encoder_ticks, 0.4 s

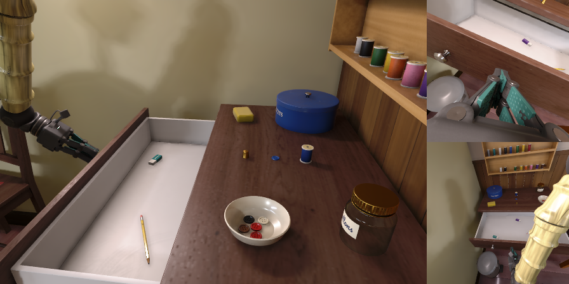R joints 125 -6 39 125 70 76 163, 624 -16 806, 65 -45 -61, -57 -82 0, 0. Torso joints 549. Camera 437 -906 1260, 54 71 -45, 80 -61 0
3470,1980,2486,3468,2839,2910,3901,0,549

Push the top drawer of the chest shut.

3468,1983,2484,3468,2835,2907,3901,0,549
